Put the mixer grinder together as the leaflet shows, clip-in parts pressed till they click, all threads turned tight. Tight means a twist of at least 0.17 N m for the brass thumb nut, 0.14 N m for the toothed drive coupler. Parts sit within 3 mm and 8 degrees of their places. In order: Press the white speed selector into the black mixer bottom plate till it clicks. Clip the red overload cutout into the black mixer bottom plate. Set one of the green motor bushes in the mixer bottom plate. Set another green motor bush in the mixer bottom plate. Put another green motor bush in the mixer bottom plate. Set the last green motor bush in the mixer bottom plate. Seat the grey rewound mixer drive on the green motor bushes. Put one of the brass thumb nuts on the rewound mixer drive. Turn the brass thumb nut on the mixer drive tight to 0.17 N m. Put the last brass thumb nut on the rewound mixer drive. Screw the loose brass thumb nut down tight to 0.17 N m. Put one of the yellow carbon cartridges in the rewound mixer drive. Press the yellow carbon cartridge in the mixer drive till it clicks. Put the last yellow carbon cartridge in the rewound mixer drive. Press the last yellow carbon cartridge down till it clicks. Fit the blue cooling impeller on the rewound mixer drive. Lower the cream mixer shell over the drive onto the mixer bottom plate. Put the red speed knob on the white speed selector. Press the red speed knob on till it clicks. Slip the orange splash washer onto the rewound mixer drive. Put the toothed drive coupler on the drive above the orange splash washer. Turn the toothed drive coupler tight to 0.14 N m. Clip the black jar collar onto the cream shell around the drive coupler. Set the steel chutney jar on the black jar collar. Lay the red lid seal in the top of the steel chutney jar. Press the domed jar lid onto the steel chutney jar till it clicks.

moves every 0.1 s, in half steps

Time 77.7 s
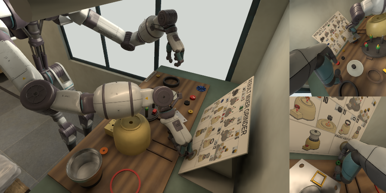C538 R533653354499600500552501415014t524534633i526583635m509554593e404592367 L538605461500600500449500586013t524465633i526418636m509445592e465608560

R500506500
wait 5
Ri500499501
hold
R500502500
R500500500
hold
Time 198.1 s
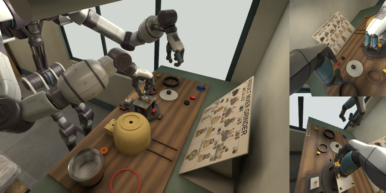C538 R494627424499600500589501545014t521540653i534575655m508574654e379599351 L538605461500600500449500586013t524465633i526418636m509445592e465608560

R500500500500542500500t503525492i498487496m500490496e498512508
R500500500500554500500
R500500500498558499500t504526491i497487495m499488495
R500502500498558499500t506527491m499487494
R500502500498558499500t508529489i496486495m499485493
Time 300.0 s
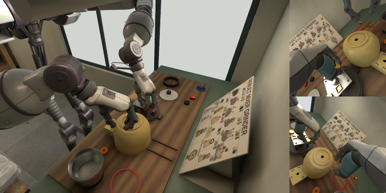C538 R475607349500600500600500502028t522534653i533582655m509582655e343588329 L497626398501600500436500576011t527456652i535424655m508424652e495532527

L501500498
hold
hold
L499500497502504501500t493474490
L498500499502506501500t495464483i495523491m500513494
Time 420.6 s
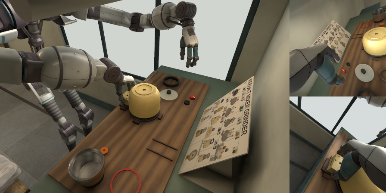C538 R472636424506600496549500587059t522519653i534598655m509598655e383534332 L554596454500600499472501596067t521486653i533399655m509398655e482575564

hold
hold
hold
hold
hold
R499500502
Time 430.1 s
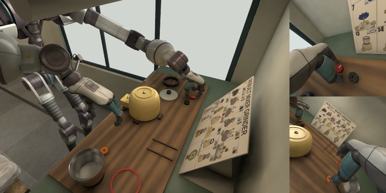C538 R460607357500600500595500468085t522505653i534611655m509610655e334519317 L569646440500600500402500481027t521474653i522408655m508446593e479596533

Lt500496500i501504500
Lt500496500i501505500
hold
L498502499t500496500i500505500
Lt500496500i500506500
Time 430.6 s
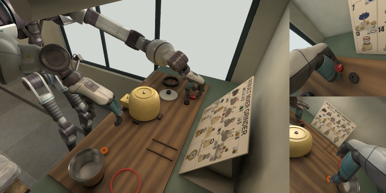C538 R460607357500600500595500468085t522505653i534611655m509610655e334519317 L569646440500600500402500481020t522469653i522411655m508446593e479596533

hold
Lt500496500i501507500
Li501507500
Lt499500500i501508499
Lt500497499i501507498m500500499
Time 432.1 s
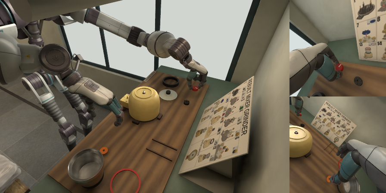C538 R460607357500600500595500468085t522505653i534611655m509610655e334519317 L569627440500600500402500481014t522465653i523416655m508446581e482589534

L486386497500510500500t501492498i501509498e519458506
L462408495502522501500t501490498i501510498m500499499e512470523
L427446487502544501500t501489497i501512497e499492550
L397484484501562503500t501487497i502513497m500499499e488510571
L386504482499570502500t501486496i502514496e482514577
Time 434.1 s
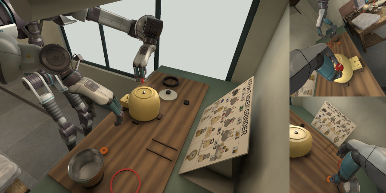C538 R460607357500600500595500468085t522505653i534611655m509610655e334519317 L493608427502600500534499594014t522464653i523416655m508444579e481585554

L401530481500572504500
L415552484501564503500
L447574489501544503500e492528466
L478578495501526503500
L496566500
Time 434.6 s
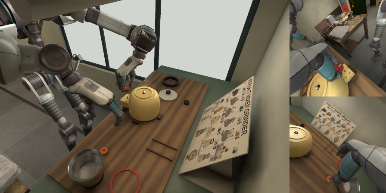C538 R460607357500600500595500468085t522505653i534611655m509610655e334519317 L474620423501600500577500564014t522464653i523416655m508444579e480591544

L499546502t502488497i502513497
L500522500t502493498i501508498
L498508499t502495499i501506499
hold
Lm500501501
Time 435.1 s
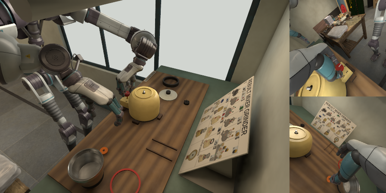C538 R460607357500600500595500468085t522505653i534611655m509610655e334519317 L473627423500600500578500563015t523465653i523416655m508444579e479593545

Lt500493499
hold
hold
L504502497500502500500
L505506496501504498500
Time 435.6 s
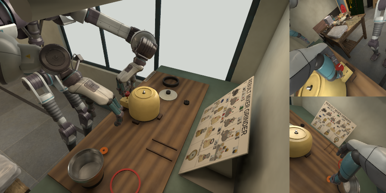C538 R460607357500600500595500468085t522505653i534611655m509610655e334519317 L474627423500600500578500562014t523465653i523416655m508445580e479593544

L503510495
L502512497
L500514500
L500512500
L500508500
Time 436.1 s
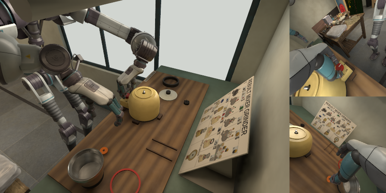C538 R460607357500600500595500468085t522505653i534611655m509610655e334519317 L474630423501600500579499562014t523465653i523416655m508445580e478594543

L500504500
hold
hold
hold
L500502500
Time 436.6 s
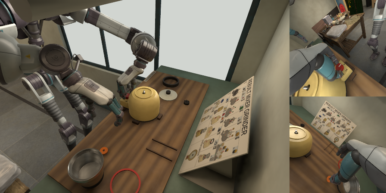C538 R460607357500600500595500468085t522505653i534611655m509610655e334519317 L474630423501600500579499562014t523465653i523416655m508445580e478595543

L502506501
L502510501
L500510500
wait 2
Lt500495499i501506499
Lt500498500i500502500
Lt500501500i500499500
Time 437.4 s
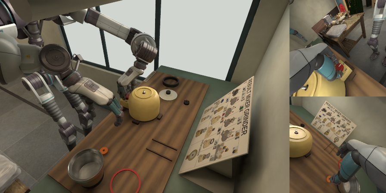C538 R460607357500600500595500468085t522505653i534611655m509610655e334519317 L474632423501600500579499562015t523465653i523415655m508445580e478595544

hold
Lt500501500i500499500
Lt500501500i500499500
Lt500503500i499497500
Lt500507500i499494500m500501504
Lt499506500i499494499m500500507
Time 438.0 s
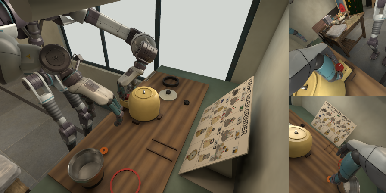C538 R460607357500600500595500468085t522505653i534611655m509610655e334519317 L474632423501600500579499562022t522471653i522410655m508445582e478595544

Lm500501509
Li500500499m500500507
Li500502500m500500506
L500498500i500503500m500500503
L500490500m500500502
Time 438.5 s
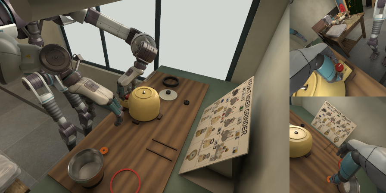C538 R460607357500600500595500468085t522505653i534611655m509610655e334519317 L474632423501600500579499562025t522473653i522410654m508446592e478595544

L500482500m500500501
L496474503
L493474505
hold
hold
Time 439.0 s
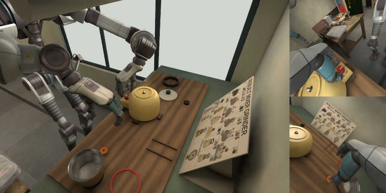C538 R460607357500600500595500468085t522505653i534611655m509610655e334519317 L473627423501600500579499562024t522473653i522410654m509446592e479594544

L500502500
hold
hold
hold
Lt499496500i500503500
Lt500493500i501506500
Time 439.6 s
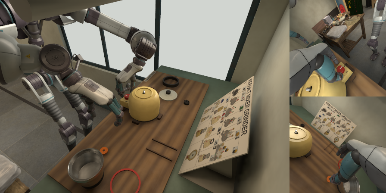C538 R460607357500600500595500468085t522505653i534611655m509610655e334519317 L473627423501600500579499562022t521471653i522412655m509446592e479594544

Lt500490500i501509501
Lt500489500i501510501
Lt500489500i501511500
Lt500496500i501507500
Lt500496500i501506500
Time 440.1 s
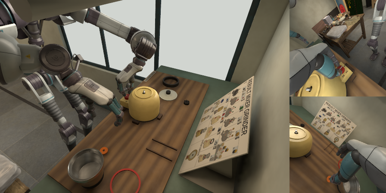C538 R460607357500600500595500468085t522505653i534611655m509610655e334519317 L473627423501600500579499562002t522458654i524425655m509446592e479594544

Lt500496498i501506498
Lt501484495i502517494m500500497
Lt499500500i500501500m500500501
L503500504500496500500t500494498i501506498m500500499
L506500506500488500500t500501500i500500501m500500496
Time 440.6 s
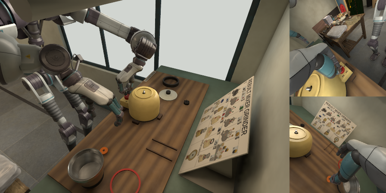C538 R460607357500600500595500468085t522505653i534611655m509610655e334519317 L473627424501600500577499563000t522451652i525434653m509446591e479594544

L509500509500482500500t500503501i499495501m500500501
L510502510499480502500
L507504508499484502500
L504508505
hold
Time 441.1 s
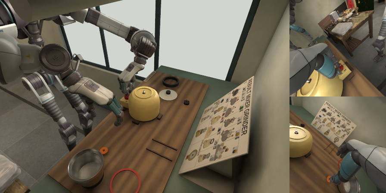C538 R460607357500600500595500468085t522505653i534611655m509610655e334519317 L475628425500600500569500572000t521455653i524428655m508446593e477594549

L500504500
hold
hold
Li500500501
hold
L500504500
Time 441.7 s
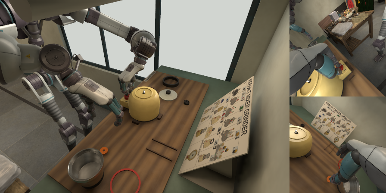C538 R460607357500600500595500468085t522505653i534611655m509610655e334519317 L475628425500600500569500572000t521455653i524429655m508446593e477594549

L500510500
L500516500i500499500
L502524501501500498500
L503530502i499497500
L505536503i499496501
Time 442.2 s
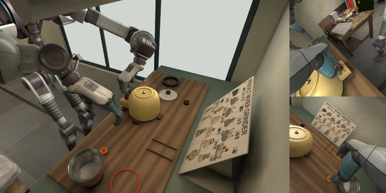C538 R460606357500600500595500468085t522505653i534611655m509610655e334519317 L474628425500600499569501572000t521455653i525431654m508446593e477595549

L505542503
L506546506i499495502
L508546507i499493502
Li498492503
Li498491503
Li498490503
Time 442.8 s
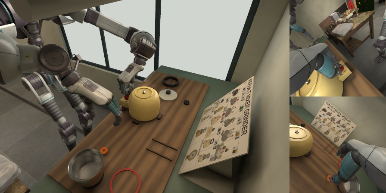C538 R459607357500600500595500468085t522505653i534611655m509610655e335519317 L474629425499600498569502572000t521455653i525433654m508446593e477595549

Li498489503
L508540507i498488503
L506528506
L505518503i498488503
L503510502i498488503
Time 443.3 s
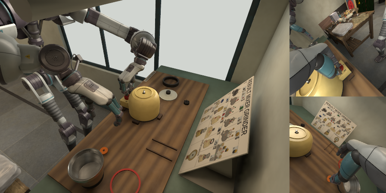C538 R460607357500600500595500468085t522505653i534611655m509610655e335519317 L475628425499600499569502572000t521455653i524430654m508446593e477595550

L502506501i498489503
Le503492502
L501506498
hold
L499508497i499493501
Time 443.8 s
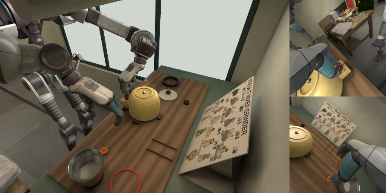C538 R460606357500600500595500468085t522505653i534611655m509610655e334519317 L475628426500600500569500572000t521455653i524426656m508446593e478594550

Li499494501
hold
L499506497i499495501
L499500497i499496501
L499494497
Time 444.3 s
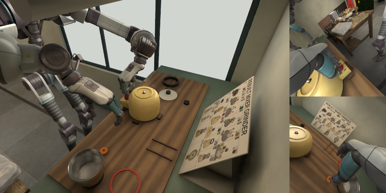C538 R460606357500600500595500468085t522505653i534611655m509610655e334519317 L475628425500600500569500572000t521455653i523423657m508446593e478594550

L497488498i500498500
L496482500i501504499
L494480499i501506498
L496482500
hold
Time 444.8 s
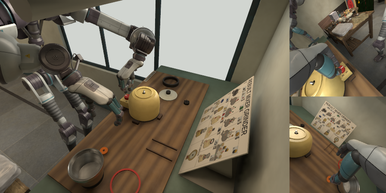C538 R460606357500600500595500468085t522505653i534611655m509610655e334519317 L474623425501600500569500572000t521455653i524428655m508446593e479592549

L500502500
hold
hold
hold
Lt500504500i500496500
Lt500508500i499493500
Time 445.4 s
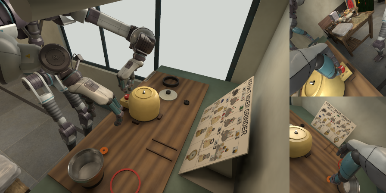C538 R460606357500600500595500468085t522505653i534611655m509610655e334519317 L474623425501600500569500572000t521457653i524426655m508446593e479592549

Lt500510500i499490500
Lt500511500i498489500
Lt500511500i498489500
Li499493500
hold
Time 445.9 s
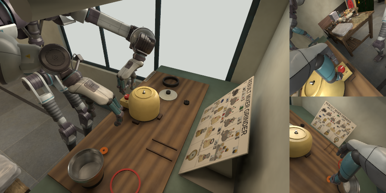C538 R460607357500600500595500468085t522505653i534611655m509610655e334519317 L474623425501600500569500572023t521472653i522412655m509446593e479592549

hold
L497504496
L492516489
L490526485499500502500
L491534491
L497532496
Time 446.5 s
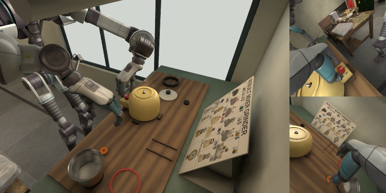C538 R460607357500600500595500468085t522505653i534611655m509610655e334519317 L473628423500600500569500572024t521473653i522411655m509446593e478595548

L500528500
L500520500
L498512499
L498506499
L500502500
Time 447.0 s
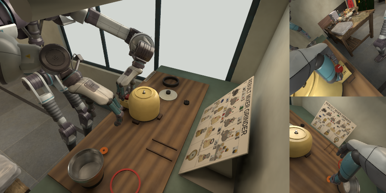C538 R460607357500600500595500468085t522505653i534611655m509610655e334519317 L472632423500600500569501572023t521473653i522412655m509446593e476597548

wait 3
Lt500499500i500501500
L500502500t500495500i500504500
Li500505500
Lt500496500
Lt500501500i501505500
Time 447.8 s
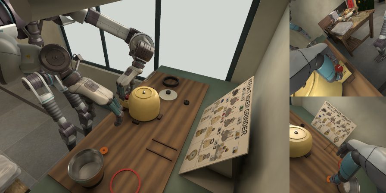C538 R460607357500600500595500468085t522505653i534611655m509610655e334519317 L473632423500600499569501572019t521470653i522415655m509446593e476597548

Li501505500
Li501506500
Li500506500
Li500506500
Lt500498500i500503499
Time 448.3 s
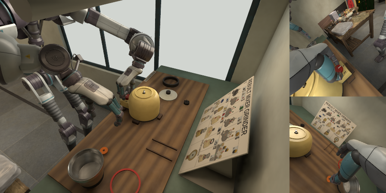C538 R460607357500600500595500468085t522505653i534611655m509610655e334519317 L472632423500600499569501572018t521472653i523420656m509446593e476597548

Lt501494499i501505498m500500497
Lm500501496
Lt501494499i501506499
Lm500500496
Lt500495499m500500496
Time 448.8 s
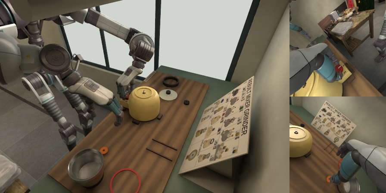C538 R460607357500600500595500468085t522505653i534611655m509610655e334519317 L472632423500600499569501572016t521470653i523420655m509446588e476597548

Lm500500496
hold
L502500501m500499498
hold
L502498501
L502496501
hold
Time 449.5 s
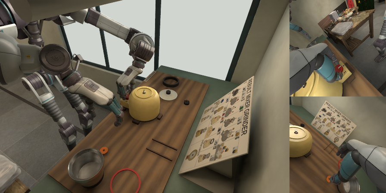C538 R460607357500600500595500468085t522505653i534611655m509610655e334519317 L473632423500600499569501572017t521470653i523420655m509445584e476596548

hold
L500498500
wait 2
Rt500499500i499502500m499496499
Rt500494501i496508501m498475491
Rt500487500i492514500m498454470
Rt500484499i492515498m499454450
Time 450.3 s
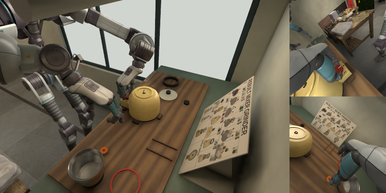C538 R460607357500600500595500468082t521496654i528623655m508572634e334519317 L473632423500600499569501572017t521470653i523420655m509445584e477596548

Rt500488498i492509497m500471451
Ri497504498m500490471
Rt500497499i497502499m501497491
Ri499503499m501500496
hold
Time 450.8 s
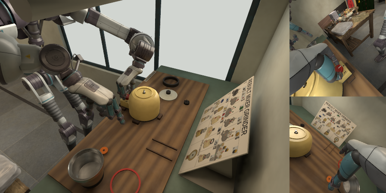C538 R460607357500600500595500468085t521486652i522629653m508554594e334519317 L473632423500600499569501572017t521470653i523420655m509445584e477596548

Rt500506502i500497501 Lt500496500i501505499m500500499
Rt500510502i500493502 Lt500499500i500502500m500500499
Rt500513501i500490501 Lt500501500i500499500m500500501
Rt500512500i500490500 Lm500500501
Rt500509499i500490499 Lt500501500i500499500
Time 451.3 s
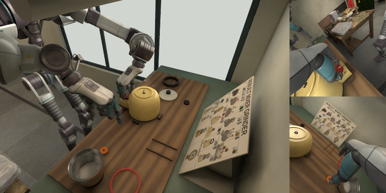C538 R460607357500600500595500468064t522501653i522616655m509555593e334519317 L473631423500600499569501572019t521471653i523418656m509445584e477596548

Rt499509500i499491500 Lt500501500i500499500
Rt500509499i500490500 Lt500503500i499497500
Rt500509496i500490495 Lt500505500i499493499m500500502
Rt501511489i501489489 Lt500504500i499493499m500501504
Rt502511483i502490485 Lt500502500m500500507
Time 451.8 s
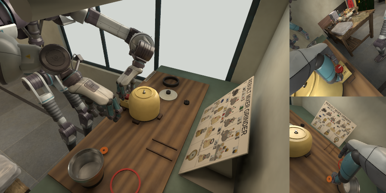C538 R460607357500600500595500468038t522518646i522598646m509555593e334519317 L473631423500600500569500572026t521475653i522411655m509446587e477596548

Ri503491486 Lt500499500m500500506
Rt501504491i501497492 Lt500498500m500500503
R498500499t501504496i500501500 L500496500m500500502
R492504489500498500500t501508497i500498503m500500499 L500476500
R484512480500496500500t500500499i500499498m500499500 L503452502
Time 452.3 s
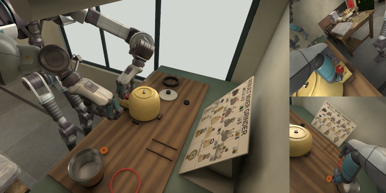C538 R460607356500600500595500469025t524528633i524592638m509555593e334520317 L473629423500600499569501572025t521474653i522410655m509446592e477596548

R479526472500494500500t500499502i500498499 L515430506501494498500i500501500
R476542473500492500500t501508498i502489494m500500497 L531420510500486500500
R480558475499488502500t500499500i500501499m500501500e481520496 L559422522500476500500e518456526
R483568477499486502500t500498499i500502499m500500501e488520498 L584432531502470501500e514454536
R489570482500484500500e498522499 L600446538500464500500
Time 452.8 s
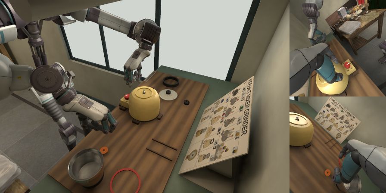C538 R454620350499600500598501478025t524527633i525590635m509554593e328524316 L486610428500600500556500583025t521474653i522411655m509446592e481587552

R492570489500486500500 L606460541500462500500
R495564493500490500500 L606476541500458500500
R495554497500494500500 L610484541500454500500
R497542498500496500500 L612494542501450498500
R498530499 L611498544501450498500
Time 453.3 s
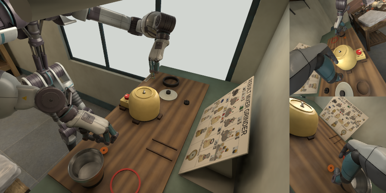C538 R453634348499600500599501485026t524526633i525591635m509554593e329530316 L513605438499600500520500598025t521474653i522411655m509446592e481581562

R500516500 L611500544499452497500
R500508500 L612502542499454497500e496482528
L612502542499458497500
L608502540501464498500
L595504535501470498500
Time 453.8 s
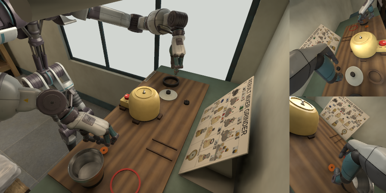C538 R453635348499600500599501485026t524526633i525591635m509554593e330531316 L540605449499600500484500599025t521474653i522411655m509446592e480577567

L582502530501476498500
L564500524499482497500
L548500517499488497500
L525502509
L508500502501498498500
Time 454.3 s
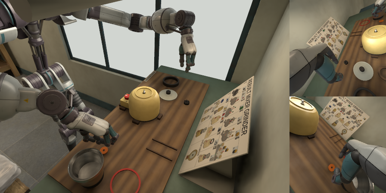C538 R453635348499600500599501485026t524526633i525591635m509554593e330531316 L553605454499600499472500596025t521474653i522411655m509446592e481576566

hold
hold
hold
R500530500
R503558499e516526500
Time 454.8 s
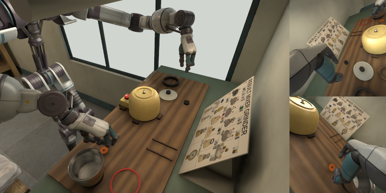C538 R453639348499600500599501485026t524526633i525591635m509554593e330532316 L553605454500600500472500596025t521474653i522411655m509446592e481576566

R500572500e521530500
R501556498e515526502
R500542500e509520500
R500528500e506516501 L500498500
Re503510499
